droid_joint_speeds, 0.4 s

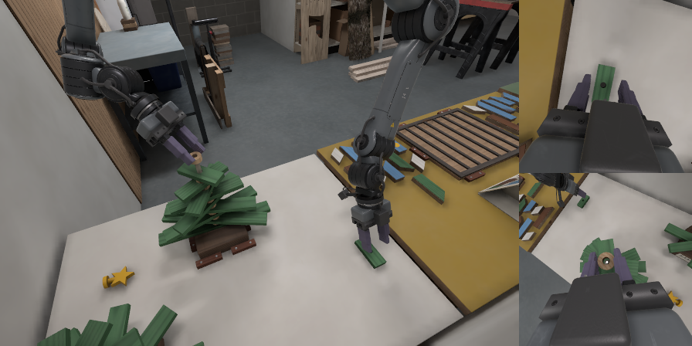R joints 2 31 -44 123 -55 -38 34, 259 34 345, 10 69 -72, 99 -14 0, 30. L joints -29 46 -30 79 15 -29 86, 202 509 66, 37 33 -87, 67 -74 0, 52. Torso joints 682. Base. Camera 610 333 696, -66 -26 -70, -31 95 -6

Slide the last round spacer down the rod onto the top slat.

[-0.03, 0.00, -0.01, -0.06, 0.08, 0.02, -0.10, 1.00, 0.00, 0.00, 0.00, 0.00, 0.00, 0.00, 0.00, 0.45, 0.000, 0.000, 0.000, 0.000]
